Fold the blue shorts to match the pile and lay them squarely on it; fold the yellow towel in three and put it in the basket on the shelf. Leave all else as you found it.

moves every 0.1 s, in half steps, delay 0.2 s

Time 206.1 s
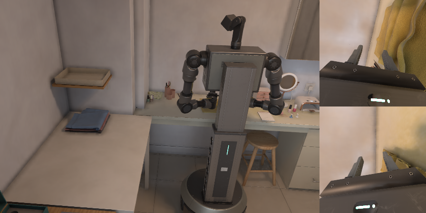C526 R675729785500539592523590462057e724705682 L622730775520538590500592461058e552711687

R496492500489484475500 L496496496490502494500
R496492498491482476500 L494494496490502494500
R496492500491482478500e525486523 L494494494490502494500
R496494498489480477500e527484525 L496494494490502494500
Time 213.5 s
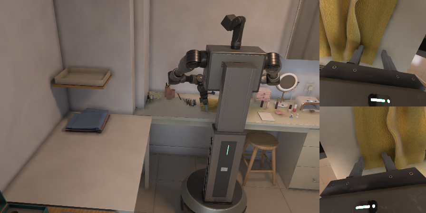C526 R656755754474597501503500600052e731671738 L610755755526597499496500400053e533677743

R498506500 L500504500508500498500
L500504500506500500500
hold
R500502500
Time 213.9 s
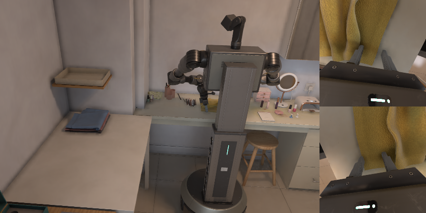C526 R656756754474597501503500600052e731672738 L610756755526596503496505400053e532678741

hold
hold
R500502498500500500497 L500500500500500500497
hold
R500504500
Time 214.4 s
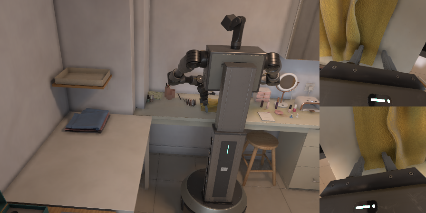C526 R656756754474597501503500600052e731672738 L610756755526597504496505400053e532678741

R500504500500500500497 L502500500500500500497
R498504500
R498504498500500500497 L500500500500500500497
hold
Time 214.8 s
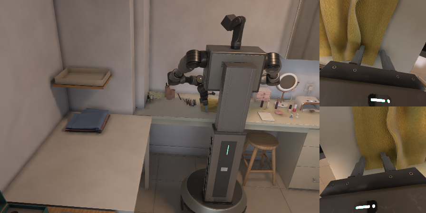C526 R656756754474597501503500600046e731672738 L610756755526597504496505400047e532678741

R500506500500500500497 L500500500500500500497
hold
R500504500498500500497 L500502500500500500497
L500504500
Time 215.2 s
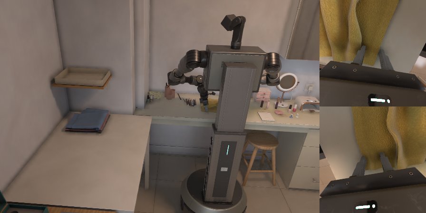C526 R656756754474597501503500600041e731672738 L610756755526597504496505400041e532678741

R500506500500500500497 L500506500500500500497
hold
R500504498500500500497 L502504500500500500497
hold
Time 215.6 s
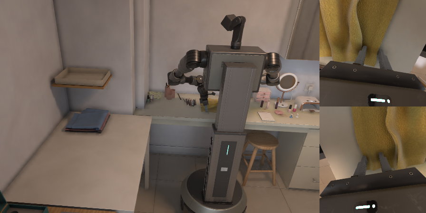C526 R656756754474597501503500600035e731672738 L610757755526596505496506400035e532678741

R500506500498500500497 L500504500498500500497
hold
R502504500500500500497 L500504498498500500497
hold
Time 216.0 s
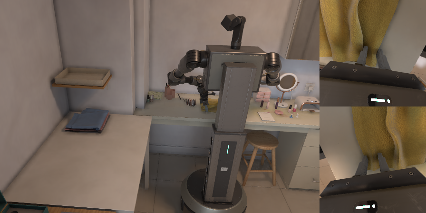C526 R656756754474597501503500600030e730672738 L610757755526596505496506400029e532678741

R500506498500500500497 L500506498500500500497
hold
R500506498498500500497 L500504498498500500497
hold
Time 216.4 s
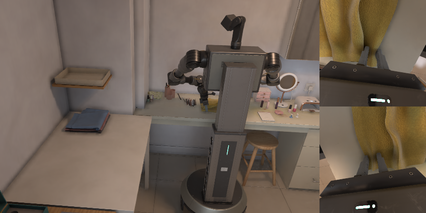C526 R656756754474597501503499600024e731672738 L610757755526596505496506400024e532679741

R502506500500500500497 L500506498498500500497
hold
R502506500500500500497 L500506498498500500497
hold
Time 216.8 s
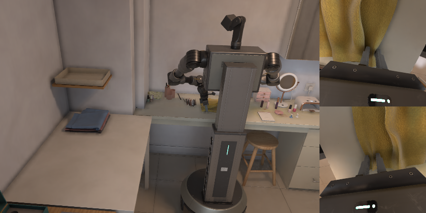C526 R656756754474597501503500600019e731672738 L610757755526596505496506400019e532679741

R500506500498500500497 L500504498498500500497
hold
R502504500500500500497 L500506498500500500497
hold
